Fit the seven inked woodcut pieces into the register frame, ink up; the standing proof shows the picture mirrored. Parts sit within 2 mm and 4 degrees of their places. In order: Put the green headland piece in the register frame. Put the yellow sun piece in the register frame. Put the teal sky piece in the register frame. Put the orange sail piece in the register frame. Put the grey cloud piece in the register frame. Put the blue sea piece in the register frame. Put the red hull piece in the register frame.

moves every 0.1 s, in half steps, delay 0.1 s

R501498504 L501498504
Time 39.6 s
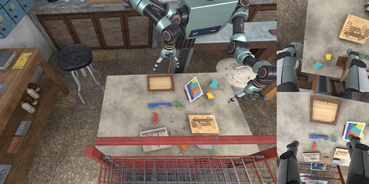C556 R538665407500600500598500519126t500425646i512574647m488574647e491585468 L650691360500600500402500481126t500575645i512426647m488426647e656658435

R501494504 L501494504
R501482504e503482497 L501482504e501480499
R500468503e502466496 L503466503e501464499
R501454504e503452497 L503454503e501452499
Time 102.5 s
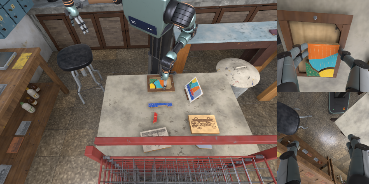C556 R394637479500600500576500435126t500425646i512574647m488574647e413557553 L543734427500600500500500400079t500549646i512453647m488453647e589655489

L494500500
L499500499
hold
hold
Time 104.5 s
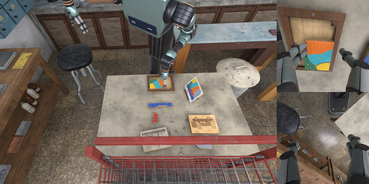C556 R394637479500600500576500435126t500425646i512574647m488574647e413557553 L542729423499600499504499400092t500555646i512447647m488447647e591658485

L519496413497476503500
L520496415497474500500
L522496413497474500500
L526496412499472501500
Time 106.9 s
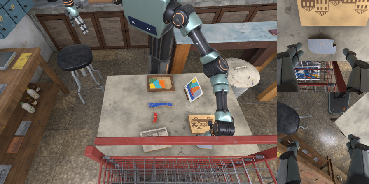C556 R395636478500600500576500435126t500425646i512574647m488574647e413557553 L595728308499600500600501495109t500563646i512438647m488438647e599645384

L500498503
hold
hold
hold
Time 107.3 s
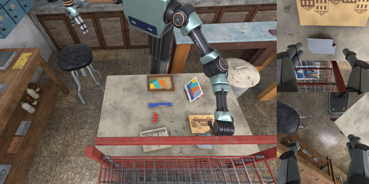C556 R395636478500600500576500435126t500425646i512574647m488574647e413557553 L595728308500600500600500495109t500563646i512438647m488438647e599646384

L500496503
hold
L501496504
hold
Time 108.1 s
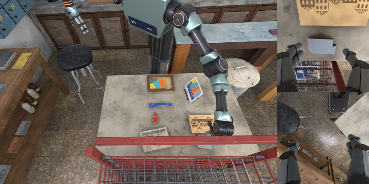C556 R395636478500600500576500435126t500425646i512574647m488574647e413557553 L595729308500600500600500495108t500563646i512438647m488438647e599646384

L497526503t500493501i500504501m500504501
L499524501t500501500i500500499m500500499
L501522501t500498500i500503500m500502500
L501514501t500501499i500501499
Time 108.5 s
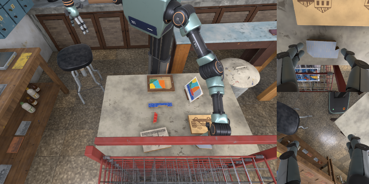C556 R395636478500600500576500435126t500425646i512574647m488574647e413557553 L594735308500600500600500495101t500559646i512441647m488441647e595649383

L500508503t500498500i500502500m500502500
L500502503t500502500i500501500m500499500
Lt500501500i500499500m500501500
Lt500497500i500504500m500504500
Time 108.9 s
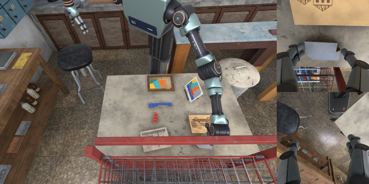C556 R395636478500600500576500435126t500425646i512574647m488574647e413557553 L594737308500600500600500495100t500559646i512442647m488441647e593650382

Lt500495500i500505500
Li500505500m500504500
Lt500497500i500504500m500504500
Lt500501500i500501500m500501500
Lt500497500i500504500m500503500
Lt500493501i500506501m500505501
hold
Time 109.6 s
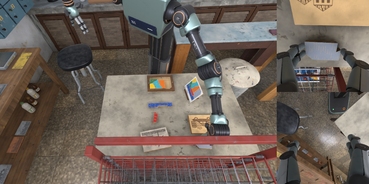C556 R395636478500600500576500435126t500425646i512574647m488574647e413557553 L594737308500600500600500495092t500556646i512447646m488447647e593650382

Lt500491500i500508500m500506500
Li500508500
Lm500506500
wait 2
L501486501
L501474504500498500500
L497462511500494500500
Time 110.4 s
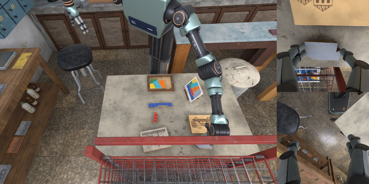C556 R395636478500600500576500435126t500425646i512574647m488574647e413557553 L594736308500600500600500495091t500555645i512447646m488447647e593649382

L490460522500490500500
L479464540500482500500
L468474561500472500500
L457484578500462500500
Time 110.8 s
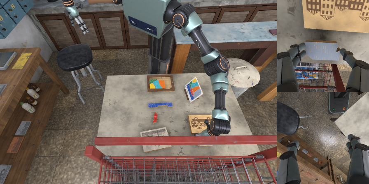C556 R395636478500600500576500435126t500425646i512574647m488574647e413557553 L592729312501600500600499503091t500555645i512447646m488447647e604645387

L448490589500456503500
L445494595500454503500
L447494593501454501500
L447494593501452501500
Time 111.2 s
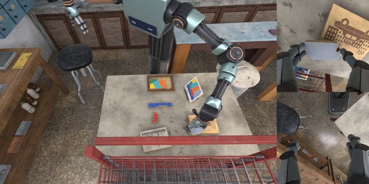C556 R395636478500600500576500435126t500425646i512574647m488574647e413557553 L582727330501600499594499533091t500555645i512447646m488447647e617632392

L445496598501452501500
L444498599501450501500
L440498604501448501500
L440500610501446501500
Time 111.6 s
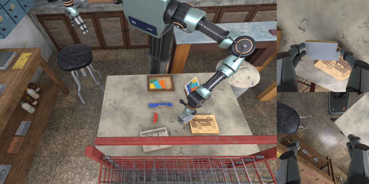C556 R395636478500600500576500435126t500425646i512574647m488574647e413557553 L571726351501600499577500563091t500555645i512447646m488447647e619617388

L439500611501444501500
L440500604501446501500
L444500599500450500500
L448502589500456500500
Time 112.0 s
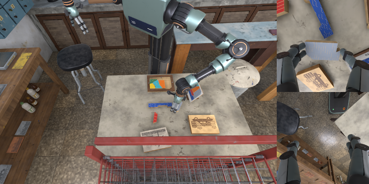C556 R395636478500600500576500435126t500425646i512574647m488574647e413557553 L558727374500600501547499588091t500555645i512447646m488447647e623632401

L455502578500460500500
L467502559500470500500
L478500538500480500500
L490500519500490500500
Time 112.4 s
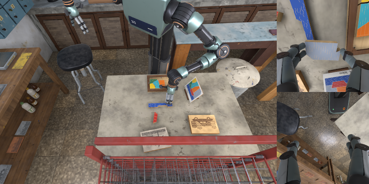C556 R395636479500600500576500435126t500425646i512574647m488574647e413556553 L549727391500600500519500598091t500555645i512447646m488447647e618654426

L498500507
L501500501
hold
hold
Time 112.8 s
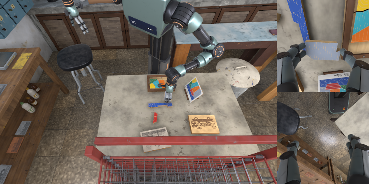C556 R395637478500600500576500435126t500425646i512574647m488574647e413557553 L547728393500600500515500599091t500555645i512447646m488447647e616657431

hold
hold
L501500501
hold
L503500500
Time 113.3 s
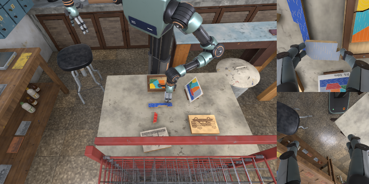C556 R395637478500600500576500435126t500425646i512574647m488574647e413557553 L547728393500600500515500599091t500555645i512447646m488447647e616657431

hold
hold
B499498501
B493491507
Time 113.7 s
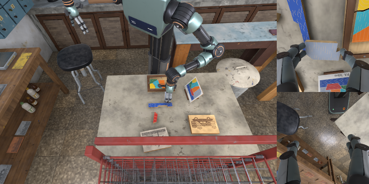C556 R395636478500600500576500435126t500425646i512574647m488574647e413557553 L547728393500600500515500599091t500555645i512447646m488447647e616657431

B483480516
B473469525
B467461531
B466459532
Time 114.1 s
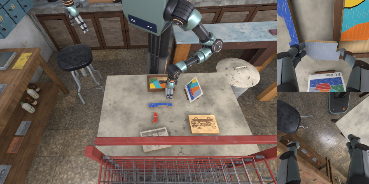C556 R394636482500600501579501439126t500425646i512574647m488574647e409557558 L551728406500600501509499600091t500555645i512447646m488447647e617657445

B469463529
B476472524
B487484514
hold
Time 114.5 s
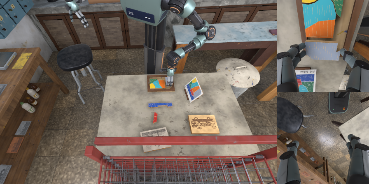C556 R390636495500600499584499446126t500425646i512574647m488574647e400556568 L553727431500600499501501600091t500555645i512447646m488447647e616657473

hold
hold
hold
hold
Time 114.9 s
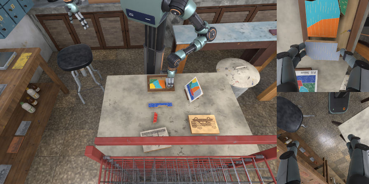C556 R391636490500600501584500446126t500425646i512574647m488574647e399556568 L554728427500600501501499600091t500555645i512447646m488447647e616657475

hold
hold
hold
hold
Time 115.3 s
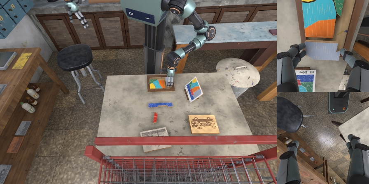C556 R390637493500600500584499446126t500425646i512574647m488574647e399557568 L553728429500600500501500600091t500555645i512447646m488447647e616657476

hold
L500504497
L496506498
L497506500
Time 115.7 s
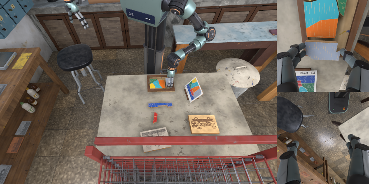C556 R391636492500600500584500446126t500425646i512574647m488574647e399557568 L553729428500600500501500600091t500555645i512447646m488447647e616658476

L500504500
hold
hold
L501500501
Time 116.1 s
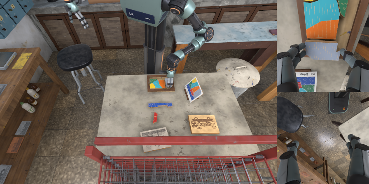C556 R390637492500600500584500446126t500425646i512574647m488574647e399557568 L553730428500600500501500600091t500555645i512447646m488447647e614659477

hold
hold
hold
hold
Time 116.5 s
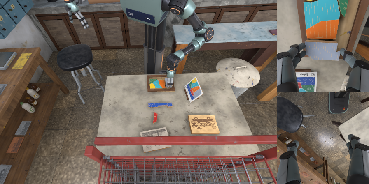C556 R391637492500600500584500446126t500425646i512574647m488574647e399557568 L553730428500600500501500600091t500555645i512447646m488447647e614660477

L501498504
L500498506
hold
hold
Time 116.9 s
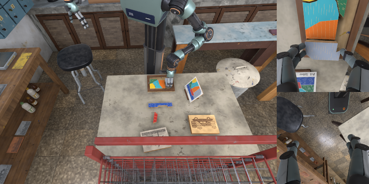C556 R391636492500600500584500446126t500425646i512574647m488574647e399557568 L553730428500600500501500600091t500555645i512447646m488447647e614660478

L501504501
L501510501
L499510501
L497508500
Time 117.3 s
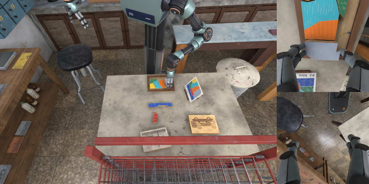C556 R390637492500600500584500446126t500425646i512574647m488574647e399557568 L553731428500600500501500600091t500555645i512447646m488447647e613660479

L499506501
L500504500
L501506499
L503508500
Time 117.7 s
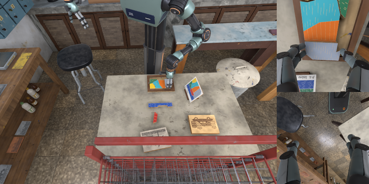C556 R390637492500600500584500446126t500425646i512574647m488574647e399557568 L552733428500600500501500600091t500555645i512447646m488447647e611662480

L501508499
L501504499
L503502497
hold
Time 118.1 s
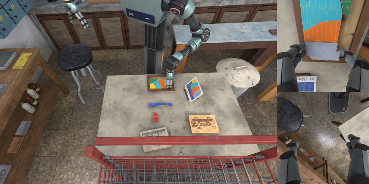C556 R390637492500600500584500446126t500425646i512574647m488574647e399557568 L552734428500600500501500600091t500555645i512447646m488447647e610663481

L503500500
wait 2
Lt500493501i500505500m500504500
Lt500498500i500502500m500501500
Lt500501500i500499500m500499500
Lt500502500i500498500m500498500
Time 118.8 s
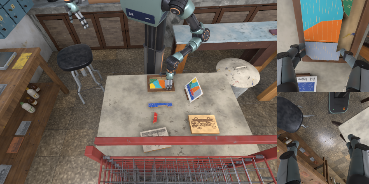C556 R390637492500600500584500446126t500425646i512574647m488574647e399557568 L552735427500600500501500600092t500556645i512447646m488447647e610663480

Lt500503500i500497500m500497500
Lt500503500i500496500m500496500
Lm500497500
Lt500501500
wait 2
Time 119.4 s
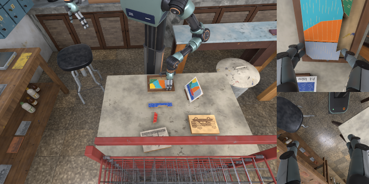C556 R390637492500600500584500446126t500425646i512574647m488574647e399557568 L552735427500600500501500600100t500560645i512442646m488442647e610663480

L501498501
L501488501t500499500
L500476500
L498472491
L495474480t500495500i500505500m500504500
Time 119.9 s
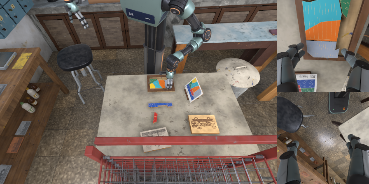C556 R390637492500600500584500446126t500425646i512574647m488574647e399557568 L552731427500600500501500600100t500559645i512442646m488442647e611662479

L488478460t500488500i500513500m500512500
L482482441i500513500m500512500
L476488425t500492500i500513500m500512500
L473492416500498500500t500495500i500512500m500512500
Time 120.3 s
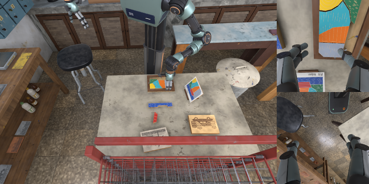C556 R391636492500600500584500446126t500425646i512574647m488574647e399557568 L549727417500600500501500600078t500548645i512454646m488453647e609664471

L471494413t500496500i500512500m500512500
L471498413t500494500i500512500m500512500
L472500412t500492500i500511500m500512500
L474502414500498500500t500488500i500505500m500505500
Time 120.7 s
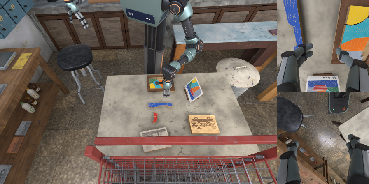C556 R390637492500600500584500446126t500425646i512574647m488574647e399557568 L542727398500600501500499600058t500542645i512468647m488467647e596672459

L476504425t500488500i500505500m500505500
L481504439497498500500t500492500i500501500m500501500
L488502457t500498499i500505499m500505499
L493500474t500497500i500501500m500502500
